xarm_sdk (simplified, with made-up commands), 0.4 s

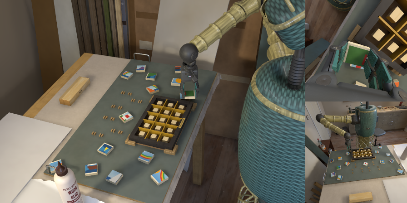R 505 -347 1004, -1 -1 -100, 94 35 -1, 51. Base. Camera 85 961 2073, 34 -70 -63, -92 -38 -8
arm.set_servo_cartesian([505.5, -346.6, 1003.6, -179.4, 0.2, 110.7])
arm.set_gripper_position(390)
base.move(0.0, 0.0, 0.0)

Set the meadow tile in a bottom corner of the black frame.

arm.set_servo_cartesian([512.7, -229.7, 1004.2, -179.7, -0.3, 102.7])
arm.set_gripper_position(346)
base.move(0.1, 0.0, 0.0)
